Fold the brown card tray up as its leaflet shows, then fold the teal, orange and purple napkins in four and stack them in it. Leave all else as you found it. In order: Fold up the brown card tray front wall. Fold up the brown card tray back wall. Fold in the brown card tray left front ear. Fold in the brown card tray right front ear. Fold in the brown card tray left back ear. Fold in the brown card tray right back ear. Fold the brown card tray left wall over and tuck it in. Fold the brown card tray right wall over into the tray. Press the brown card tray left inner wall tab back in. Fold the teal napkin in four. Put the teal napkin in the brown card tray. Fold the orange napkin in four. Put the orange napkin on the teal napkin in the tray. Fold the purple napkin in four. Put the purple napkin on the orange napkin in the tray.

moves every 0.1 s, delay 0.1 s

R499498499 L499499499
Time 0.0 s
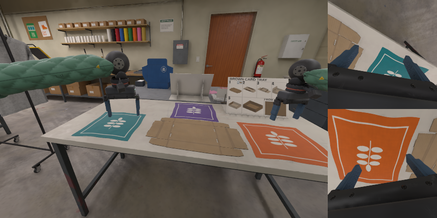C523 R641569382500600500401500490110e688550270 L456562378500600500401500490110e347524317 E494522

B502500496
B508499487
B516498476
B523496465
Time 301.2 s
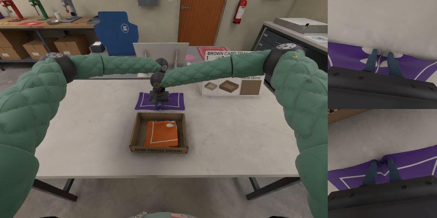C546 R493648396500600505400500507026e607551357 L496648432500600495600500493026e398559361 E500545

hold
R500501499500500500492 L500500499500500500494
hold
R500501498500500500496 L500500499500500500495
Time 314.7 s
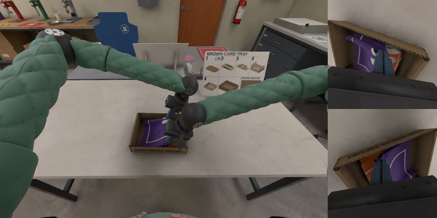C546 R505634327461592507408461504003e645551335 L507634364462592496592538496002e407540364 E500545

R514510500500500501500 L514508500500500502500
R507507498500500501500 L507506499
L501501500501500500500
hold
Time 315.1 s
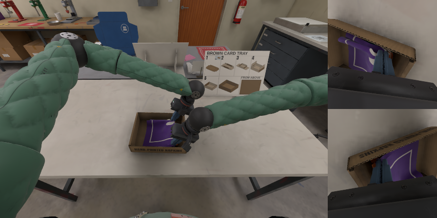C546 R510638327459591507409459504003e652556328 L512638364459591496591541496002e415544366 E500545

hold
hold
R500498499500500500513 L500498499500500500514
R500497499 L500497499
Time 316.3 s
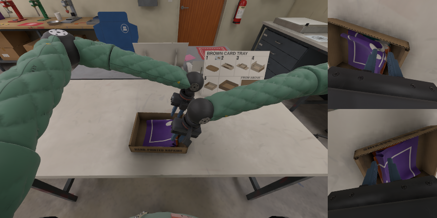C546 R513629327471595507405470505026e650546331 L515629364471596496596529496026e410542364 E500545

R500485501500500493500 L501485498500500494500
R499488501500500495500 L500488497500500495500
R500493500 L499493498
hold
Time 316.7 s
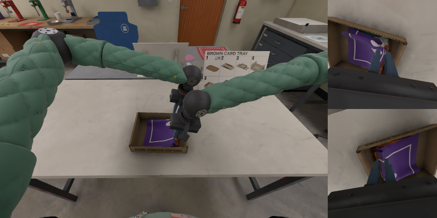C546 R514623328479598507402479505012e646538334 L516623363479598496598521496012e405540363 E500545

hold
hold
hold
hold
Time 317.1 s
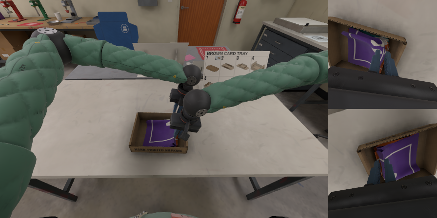C546 R514623328479598507402478505012e646538334 L515623363479598496598521496012e404540363 E500545

R497499499
R497499499 L499499499
hold
hold
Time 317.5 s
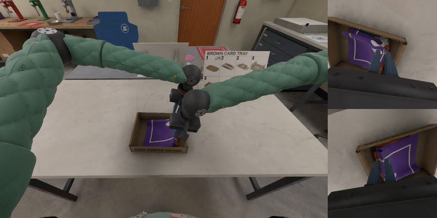C546 R513623328479598507402479505012e645538334 L515623363479598496598521496012e404540363 E500545

R499499498
hold
R497504499500500498488 L497503498500500498488
R494512500500500497500 L494512498500500497500
R492519501500500496500e484509514 L492520498499500496500
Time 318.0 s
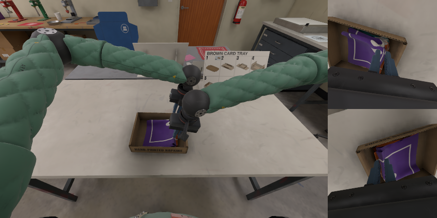C546 R513624328480598507402479505012e644538335 L515624363480598496598520496009e403541363 E500545

R493524502500500495500e483511515 L493524498499500495500
R496524501500500496500e486514511 L496524498500500496500
R498523499e492514507 L498523498
R500520499e498515503 L500520498
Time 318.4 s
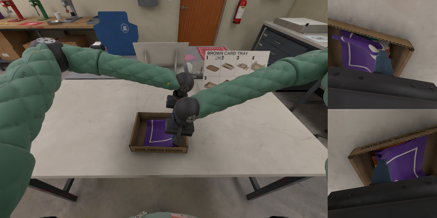C546 R511635329486599506401486505000e637543342 L513635362486599495599514496000e399549362 E500545

R501516498 L501515499
R500512498 L500512498
R499508499 L499508499
R499505499 L498505499
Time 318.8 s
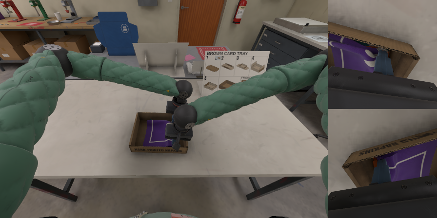C546 R511643329486599506401485505000e636549342 L513643362486599495599514496000e400553362 E500545

R499501499 L499501499
hold
hold
R499495499 L499494499
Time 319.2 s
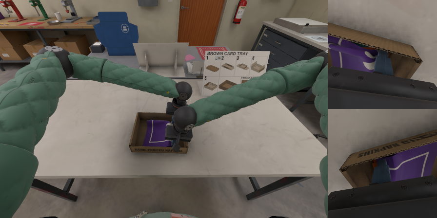C546 R511644329486599506401486505000e636549342 L513644362486599495599514496000e400554362 E500545

R499487499 L499487499
R499478499500500499500 L499478499
R498471499500500498500e499479499 L498471499500500498500e494486499
R497467498500500498500e497476499 L498467499500500497500
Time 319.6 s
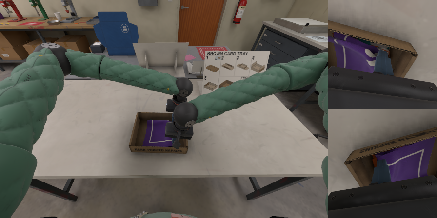C546 R511635329487599506401487505000e636543342 L513635362487599495599513496000e398549361 E500545

R497467498500500498500e498477498 L497467500500500498500
R497474499500500498500 L498474500500500498500
R498488499 L499488500500500499500
R499497499 L499497499
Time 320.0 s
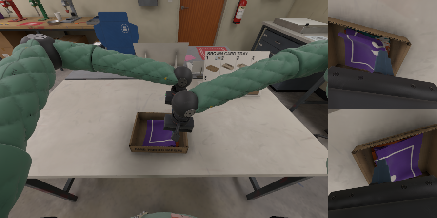C546 R510625329489599506401489505000e635535342 L513625363490599496599510496000e396544361 E500545

hold
hold
hold
R510487500500500498520 L482497497500500498500
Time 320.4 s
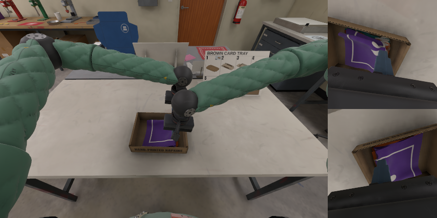C546 R510625328489599506401489505000e635535342 L512625362489599495599510496000e395543360 E500545

R522476502500500497540 L466495495500500496500
R525471502500500496500 L459497490500500495500
R525473502500500496540e524483477 L459502485500500495500
R524477504499500496533e521486479 L462508483500500496500
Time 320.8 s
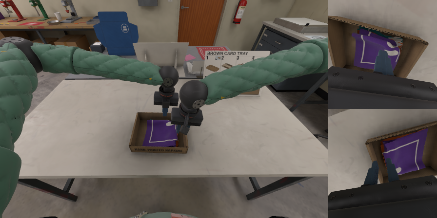C546 R521614330494600506400494505040e645527332 L497625359496600495600504496000e376545352 E500545

R524481505499500496528e519490480 L467512482500500496500
R524483505500500495500 L473516482
R524484504500500495514 L480518484
R524483504500500496500 L488518490
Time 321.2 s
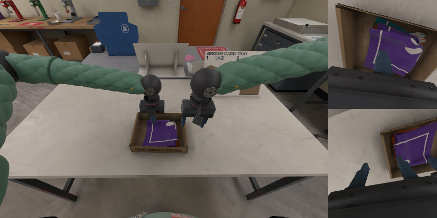C546 R532607332500600505400500505082e654522323 L485632352500600495600500496000e362551345 E500545

R523483503500500496514 L495517495
R523483503500501495500e513493484 L498515502e502508501
R523484504500501495514e514492483 L499512508
R523483504500500496500 L499509512
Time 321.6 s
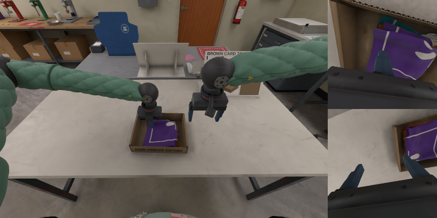C546 R541601334506600505400505505106e659520317 L483639352500600495600500496000e361554344 E500545

R521484503500500496500 L499507514
R513490501 L500505515
L500505515
R499498499500500499500 L499504515
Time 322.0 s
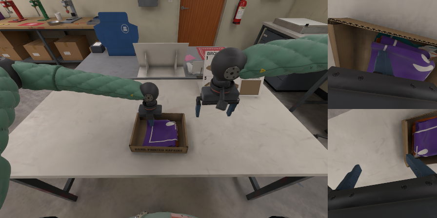C546 R549596335510599505401509505110e665519309 L483643360499600495600500495000e363556345 E500545

L499503515
L499501508
L500500503
hold
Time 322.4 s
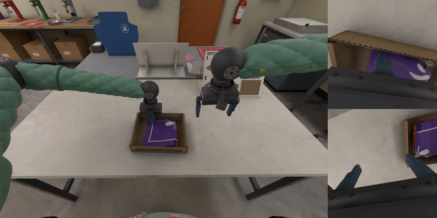C546 R549596335510599505401510505110e664519309 L483644364500600495600500496000e363556345 E500545

R499499499 L499498499
L499490499
L499481499e501490501
L499473498e500485500
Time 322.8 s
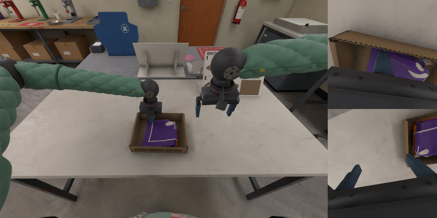C546 R549596335510599505401510505110e664519309 L483641364500600495600500495000e363556346 E500545

L499467497
L499463497
L499467495
L500478497
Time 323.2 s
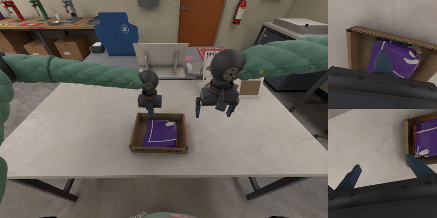C546 R549597335510599505401510505110e664519309 L483628363500600495600500496000e362549345 E500545

L500493499
hold
hold
L489486497500500500520
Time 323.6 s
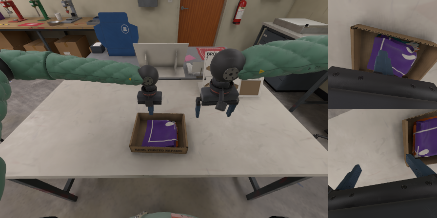C546 R549597335510599505401510505110e664519309 L483625363500600495600500496000e362547344 E500545

L479474496500500500540e482489486
L475469495e480486483
L476470494500500500540e481488483
L474476494e481491482
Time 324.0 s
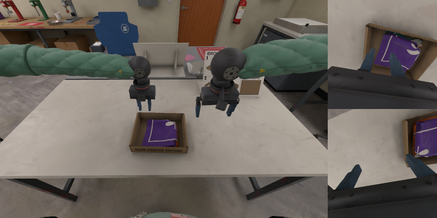C546 R549596335510599505401510505110e664519309 L474612362500600495600500496055e353539337 E500545

L470483493499500501513
L469486492
L469486492500500501514
L468485491500500502500
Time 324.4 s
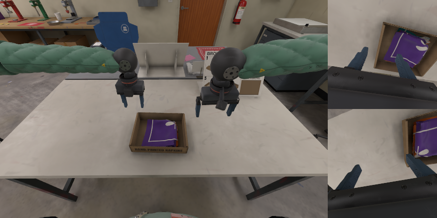C546 R549596335510599505401510505110e664519309 L463606359499600495600501496078e344538329 E500545

L469485491500500502514
L469485491500500502500e480496476
L470485491500500502514e483495477
L470485492
